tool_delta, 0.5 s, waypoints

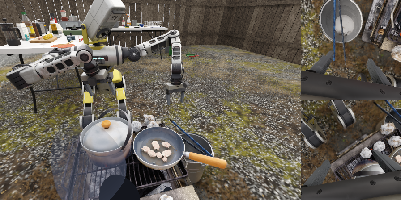R -238 356 675, 16 97 18, 98 -14 -11, 110. L 167 479 805, 6 99 -13, -94 1 -34, 85. Camera 1031, 1 50 86, 100 -2 0

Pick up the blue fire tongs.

R460534463482518534500 L529439559502515490500
